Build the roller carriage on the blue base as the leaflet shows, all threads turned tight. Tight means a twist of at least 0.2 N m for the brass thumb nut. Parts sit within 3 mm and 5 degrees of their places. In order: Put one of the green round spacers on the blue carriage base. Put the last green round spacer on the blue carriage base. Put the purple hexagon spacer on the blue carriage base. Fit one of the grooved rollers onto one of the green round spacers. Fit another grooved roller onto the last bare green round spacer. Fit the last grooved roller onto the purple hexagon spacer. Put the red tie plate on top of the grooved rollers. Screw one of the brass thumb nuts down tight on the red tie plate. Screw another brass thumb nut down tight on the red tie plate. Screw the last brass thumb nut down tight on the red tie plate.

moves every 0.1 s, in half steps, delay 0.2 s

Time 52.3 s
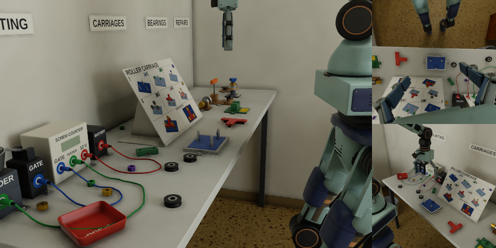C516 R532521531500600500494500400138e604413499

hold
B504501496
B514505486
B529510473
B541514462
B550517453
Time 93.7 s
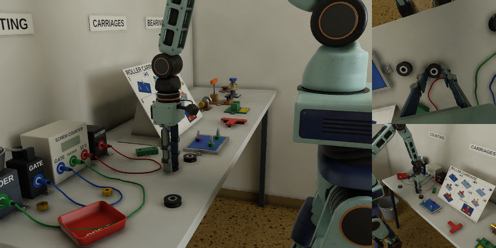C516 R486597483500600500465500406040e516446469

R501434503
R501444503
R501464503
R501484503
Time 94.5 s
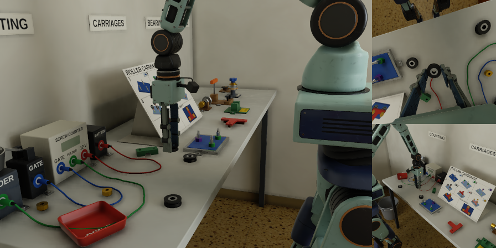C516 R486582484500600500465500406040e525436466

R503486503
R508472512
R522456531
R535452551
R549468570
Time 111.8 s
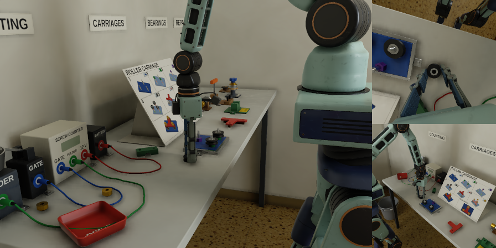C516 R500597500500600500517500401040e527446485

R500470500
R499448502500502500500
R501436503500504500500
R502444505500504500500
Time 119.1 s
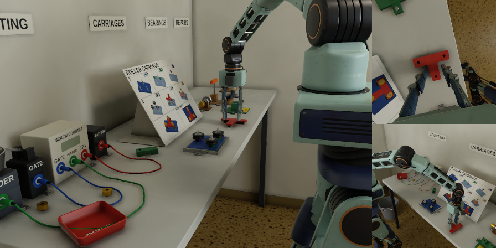C516 R544591593500600499592500460047e574474526

hold
R500506500
R499512502
R499516502
R499514502500500500471
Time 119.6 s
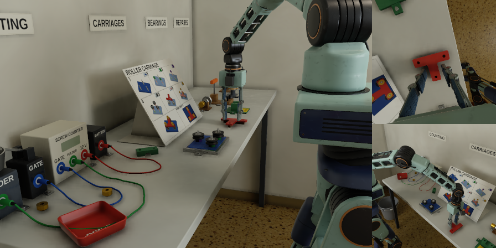C516 R544592593500600500592500460047e574474526

R500510500
hold
R500502500
hold
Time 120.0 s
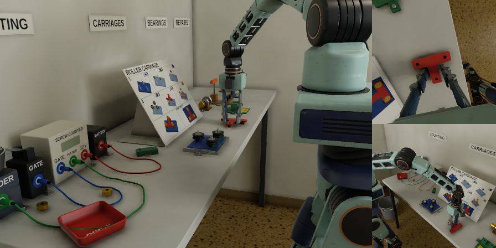C516 R544595593500600499592500460036e574477527

hold
R500498500
R500486500
R500470500
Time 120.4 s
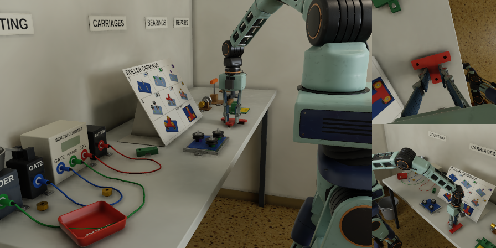C516 R544595593500600500592500460029e574477527

R500446500500502500500
R499432497500504500500
R498442495500506500500
R498464495500508500500
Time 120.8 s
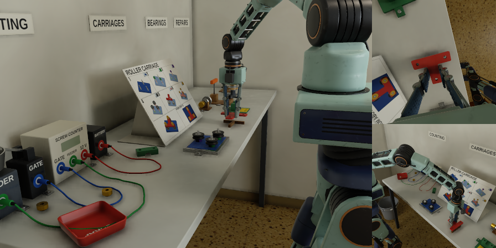C516 R544586593500600500591500459029e575472525

R499486497
hold
hold
hold
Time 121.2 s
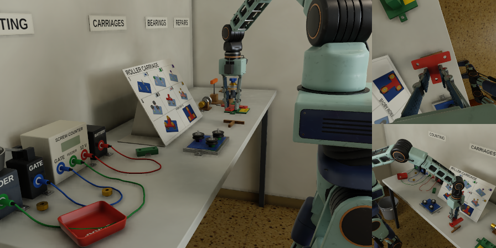C516 R543580592500600500590500455029e575466523

R497490497500504500500
R494480489500510500500
R485468472500518500500
R477466456500526500500
R467474439500532500500
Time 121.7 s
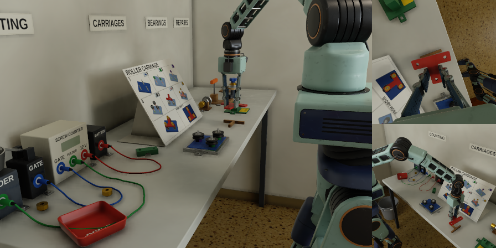C516 R542577590500600500587500451029e575464522

R462488424498534499500
R461496421498534499500
R459498420498536499500
R459500420498536499500
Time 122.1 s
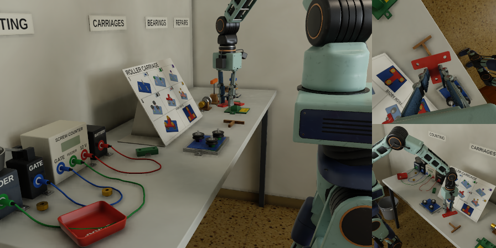C516 R536573576500600500573500431029e571453515

R459500420498536499500
R460498419498536499500
R458498418500536500500
R459500420500536500500
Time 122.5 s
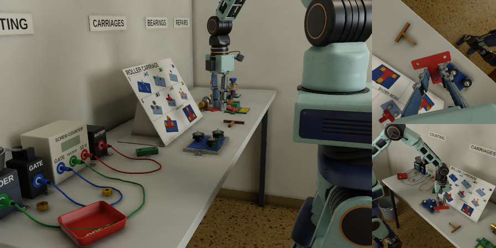C516 R527573559500600500551500414029e563444507

R460500423498534499500
R463504426498530499500
R467512432498526499500
R478526454499516502500
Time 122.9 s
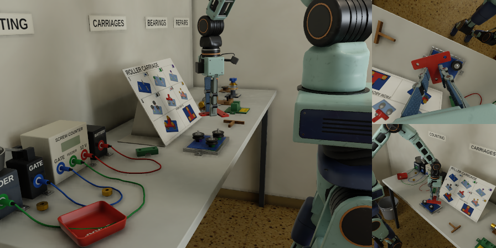C516 R518573541500600500527500404029e555437498

R488538476
R497540492
R499532497498506499500
R500518500500530500500
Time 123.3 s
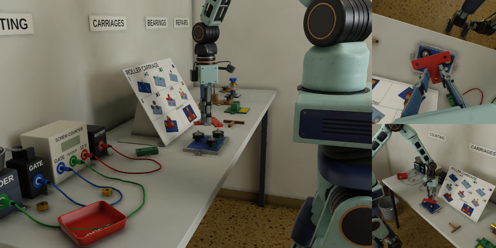C516 R514579532500600500518500402029e549438495

R500506500500556500500
R500498500501568498500
R501498503501564498500
R502500501500540500500
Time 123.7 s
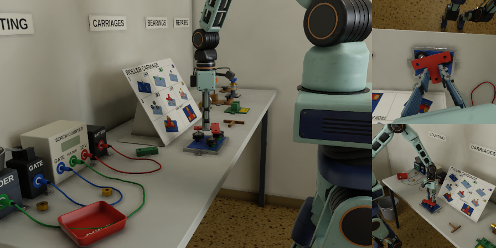C516 R514583532500600500489500401029e546440496

hold
hold
hold
R498506499
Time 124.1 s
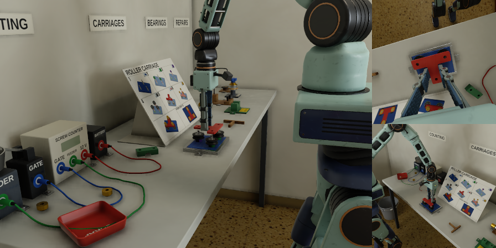C516 R514583532500600500465500406029e543440494

R497512501
R497516501
R498516499
R501516498
R500514500
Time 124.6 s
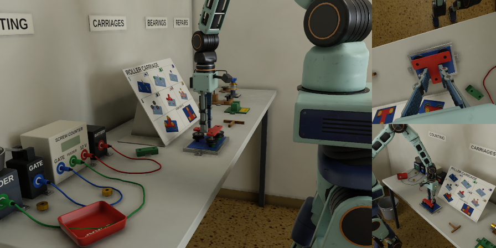C516 R514585533500600500465500406029e542442495

R500508500
R500502500500502500510
R500500500
hold
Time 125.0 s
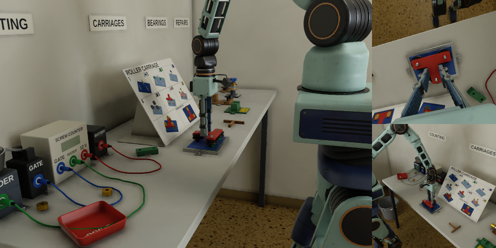C516 R514588532500600500465500406029e541443496

hold
R500498500
R500486500
R498470499
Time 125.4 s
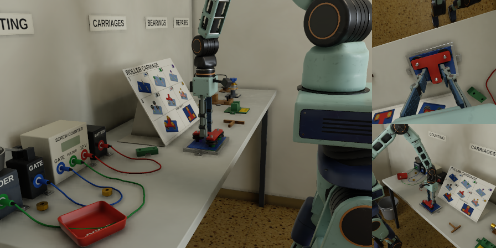C516 R514588532500600500464500407039e541443496

R490448492
R482436480500498500503
R463444463
R450464449500496500500
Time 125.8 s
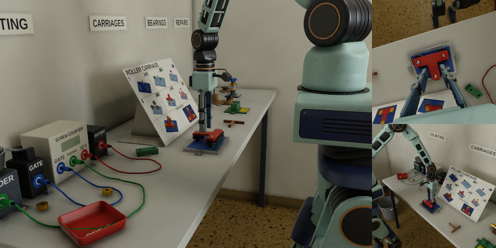C516 R513581532500600500465500407039e543439493

R454484455
R469494470
R486500486
R495500496500498500500
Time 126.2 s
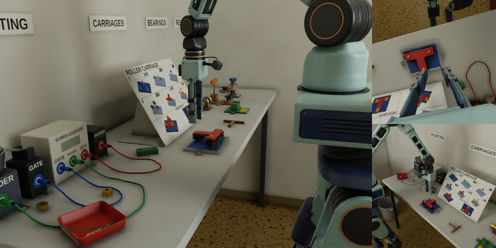C516 R504573523500600500467500406042e541434484

R500500500
hold
R499500497
R489500489
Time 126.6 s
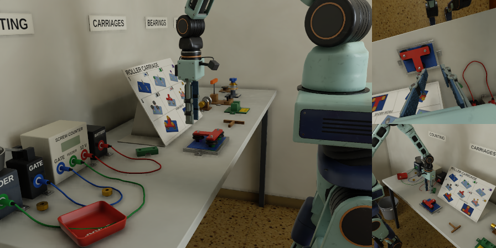C516 R502572521500600500467500405042e540434482

R477500477500498500500
R456500456500496500500
R439500438500496500500
R427500426500494500500
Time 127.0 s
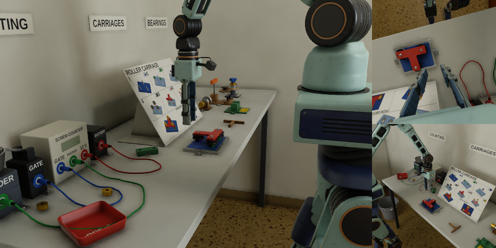C516 R499572517500600500468500405042e539434481

R425500424500494500500
R425500424498494499500
R425502424498494499500
R423502425499494502500
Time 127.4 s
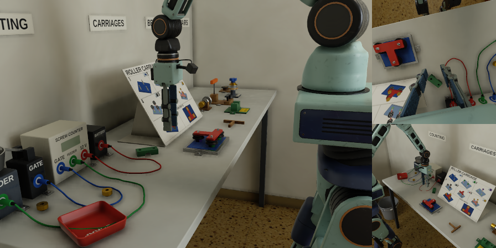C516 R482572499501600500473500404042e529435471

R425500424499494502500
R424498423500494500500
R424500423500494500500
R423502425499494502500
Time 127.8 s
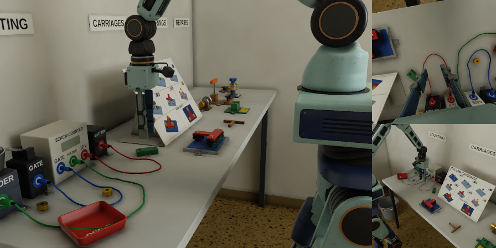C516 R467572484500600500477500403042e523437465

R427502426499494502500
R424500423499494502500
R425500424499494502500
R424500423499494502500
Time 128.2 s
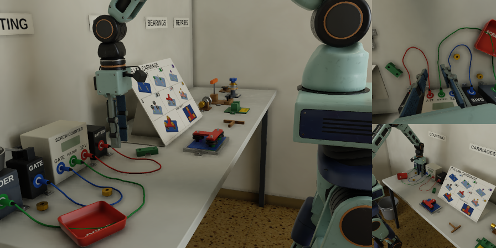C516 R451573467501600500481500402042e515443457

R423502425500494500500
R424502423500494500500
R424502423499494502500
R425506426499494502500
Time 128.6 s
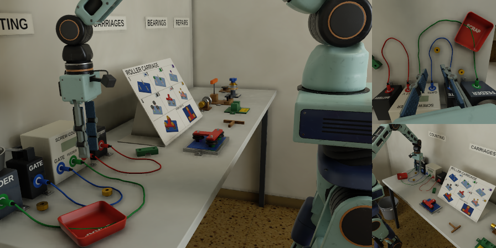C516 R434573450501600500486500401042e507451448

R428516427499494502500
R435540437
R449560451501496503500
R469568470
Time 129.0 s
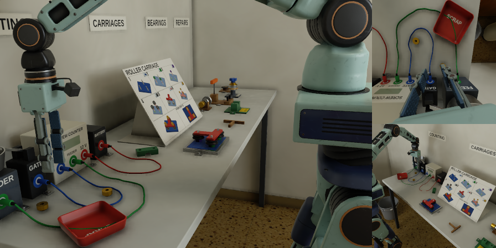C516 R419575434501600500490500401042e498466440

R487562488
R496550498
R499538502
R499520502
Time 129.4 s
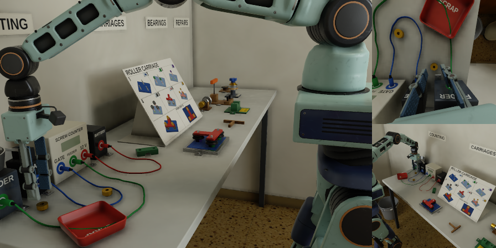C516 R413589428501600501491501400042e493482435

hold
hold
hold
R501506498
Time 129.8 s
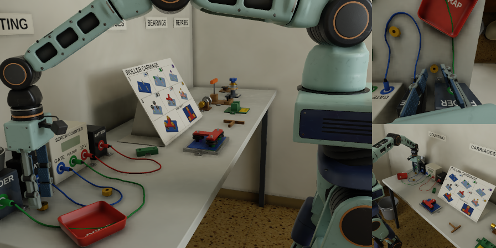C516 R413592428500600500491500400042e492485435

R501514498
R501516498
R500514500500500500471
R502510501
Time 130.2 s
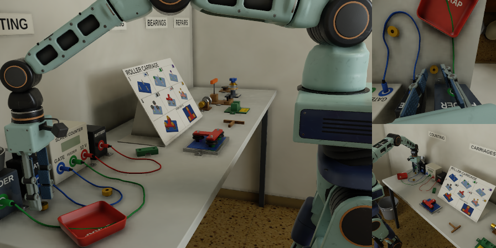C516 R413594428500600500491500400042e492486435

R502506501
hold
hold
hold
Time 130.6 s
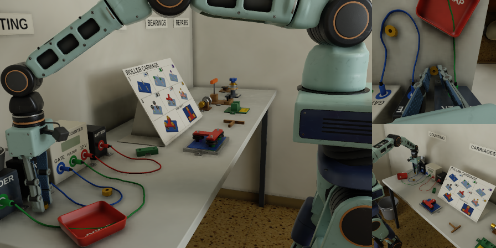C516 R413596428500600500491500400025e492487435

R500498500
R500486500
R500470500
R500448500500498500500
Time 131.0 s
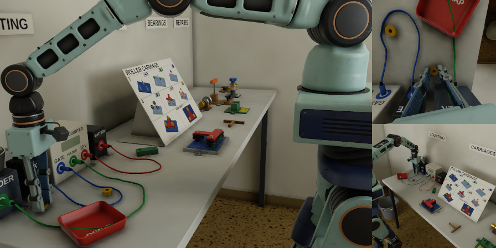C516 R413596428500600500491500400024e492487435

R502434501
R503442503498496499500
R507464505
R504484506501498498500
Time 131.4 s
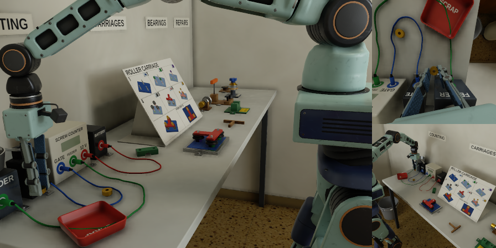C516 R414584428499600500493500400024e493480436

R501494503
hold
hold
R504488506500496500500
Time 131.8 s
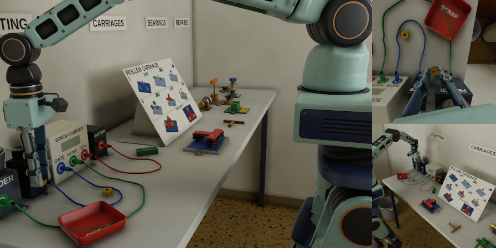C516 R414581429500600500494500400024e494476436

R514476514500490500500
R530464527500482500500
R545462542500472500500
R556472553498466499500
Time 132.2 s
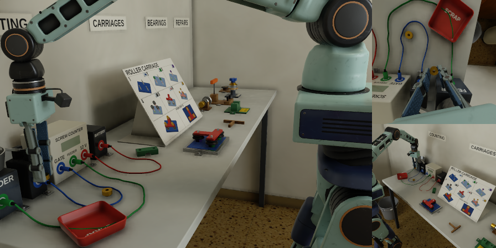C516 R416578431500600500499500400024e495473437

R562484560498462499500
R564494561501460498500
R563498558501462498500
R562500560501462498500
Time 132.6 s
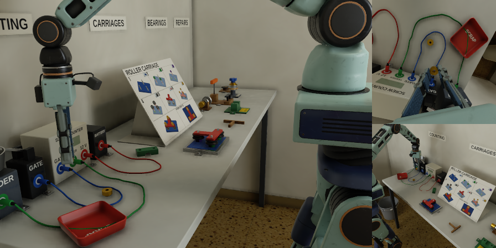C516 R429573443499600500525500403024e502458446

R563498563500462500500
R564498561500462500500
R563500558501462498500
R564500561501460498500
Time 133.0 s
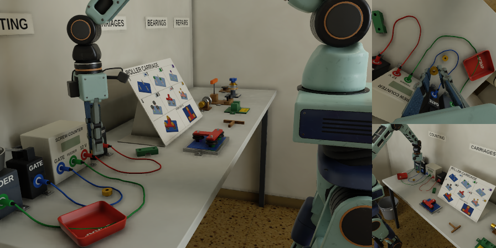C516 R442572457499600500552500415024e510449455

R564500561499460497500
R562498560498462499500
R564498561500462500500
R562498560500462500500
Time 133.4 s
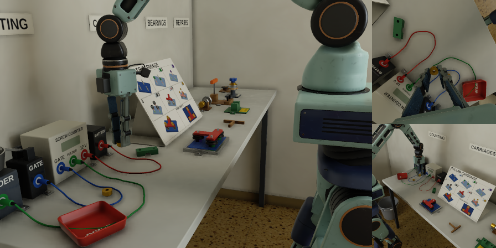C516 R456573470500600500575500434024e518443465

R562500560501462498500
R564500561501462498500
R562500560500462500500
R562498560500462500500
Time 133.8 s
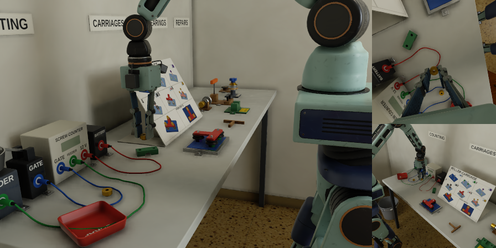C516 R470573484500600500591500458024e527439475

R564500561500462500500
R563500563500462500500
R563500563500462500500
R562500560500462500500
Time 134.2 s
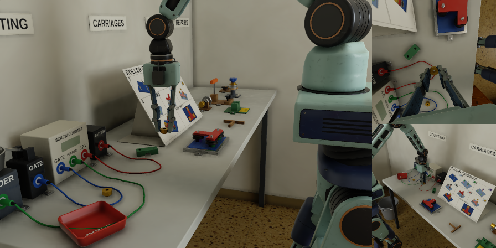C516 R483573497500600500599500486024e537436483

R563500558501462498500
R564498561500460500500
R563500563500462500500
R563500563500462500500
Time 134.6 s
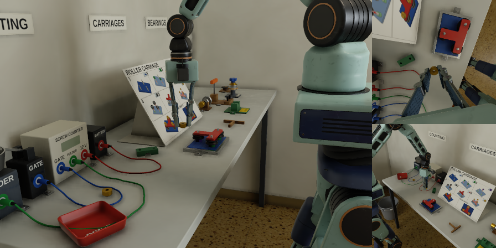C516 R497572511500600500599500515024e548435491

R562500560502462501500
R562502560502462501500
R564506561502462501500
R565518563500466500500
